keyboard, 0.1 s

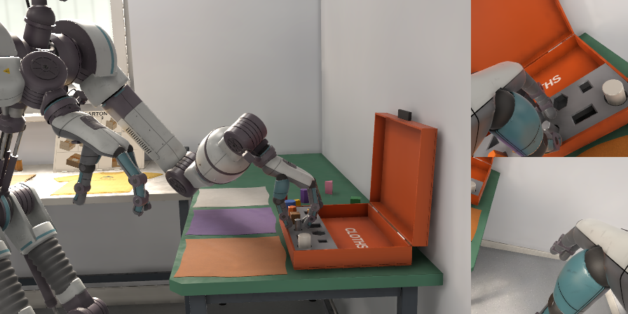R -242 238 914, 0 100 0, 91 0 -41, 119, tips 21 -14 152, 30 130 154, 6 130 155. L 140 390 1223, 3 100 1, -100 3 -1, 24, tips 22 -36 153, 30 -80 154, 5 -80 155. Camera 461, -1 18 98, 100 4 0

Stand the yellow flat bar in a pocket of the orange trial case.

L> a1 r13 w1 z8
